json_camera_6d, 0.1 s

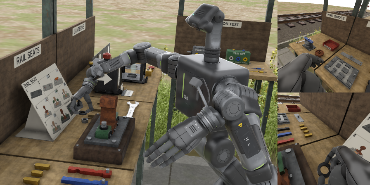R -262 103 1781, 18 98 -9, -84 11 -53, 22, tips 17 21 107, 17 71 108, 6 45 63, -10 42 56, -22 42 51. L 60 156 1058, -56 58 60, 60 -22 77, 96, tips 15 12 123, 21 -106 124, 4 -106 125, -13 -107 122, -28 -104 102. Base. Camera 794, 6 -95 -31
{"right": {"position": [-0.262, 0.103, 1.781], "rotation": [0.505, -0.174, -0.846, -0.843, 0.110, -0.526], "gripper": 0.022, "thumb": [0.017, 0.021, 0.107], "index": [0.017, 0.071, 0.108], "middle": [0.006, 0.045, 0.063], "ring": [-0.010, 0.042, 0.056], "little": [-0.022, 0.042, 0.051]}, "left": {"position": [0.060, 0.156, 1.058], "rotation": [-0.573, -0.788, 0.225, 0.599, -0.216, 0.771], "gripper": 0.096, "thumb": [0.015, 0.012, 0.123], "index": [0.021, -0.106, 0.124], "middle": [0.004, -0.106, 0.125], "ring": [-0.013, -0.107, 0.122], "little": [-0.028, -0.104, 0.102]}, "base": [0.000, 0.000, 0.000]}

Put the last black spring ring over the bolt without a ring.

{"right": {"position": [-0.217, 0.077, 1.791], "rotation": [0.506, -0.179, -0.844, -0.842, 0.114, -0.528], "gripper": 0.006, "thumb": [0.017, 0.029, 0.104], "index": [0.018, 0.063, 0.105], "middle": [0.006, 0.045, 0.063], "ring": [-0.010, 0.042, 0.057], "little": [-0.022, 0.042, 0.051]}, "left": {"position": [0.061, 0.156, 1.059], "rotation": [-0.574, -0.787, 0.225, 0.599, -0.216, 0.771], "gripper": 0.096, "thumb": [0.015, 0.012, 0.123], "index": [0.021, -0.106, 0.124], "middle": [0.004, -0.106, 0.125], "ring": [-0.013, -0.107, 0.122], "little": [-0.028, -0.104, 0.102]}, "base": [0.000, 0.000, 0.000]}
